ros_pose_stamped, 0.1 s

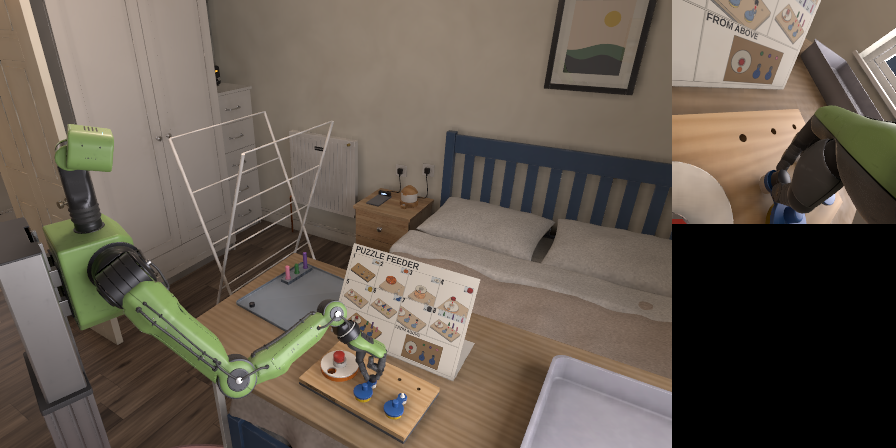R 557 -473 59, -13 -18 -98, 76 -64 2, 5, tips 12 33 124, 17 60 126, 7 45 63, -10 44 55. Base. Camera -117 -1171 995, 56 70 -44, 78 -63 -2
pose: {position: {x: 0.5572, y: -0.4729, z: 0.0594}, orientation: {x: 0.901, y: 0.418, z: -0.098, w: 0.055}}
gripper: {position: 0.0045}
thumb: {thumb_x: 0.0120, thumb_y: 0.0330, thumb_z: 0.1237}
index: {index_x: 0.0170, index_y: 0.0604, index_z: 0.1255}
middle: {middle_x: 0.0069, middle_y: 0.0447, middle_z: 0.0631}
ring: {ring_x: -0.0099, ring_y: 0.0436, ring_z: 0.0554}
base: {forward: 0.0000, left: 0.0000, turn_left: 0.000}

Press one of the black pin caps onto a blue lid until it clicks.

pose: {position: {x: 0.5556, y: -0.4742, z: 0.0508}, orientation: {x: 0.901, y: 0.420, z: -0.097, w: 0.054}}
gripper: {position: 0.0000}
thumb: {thumb_x: 0.0196, thumb_y: 0.0582, thumb_z: 0.1136}
index: {index_x: 0.0200, index_y: 0.0374, index_z: 0.1155}
ring: {ring_x: -0.0099, ring_y: 0.0437, ring_z: 0.0555}
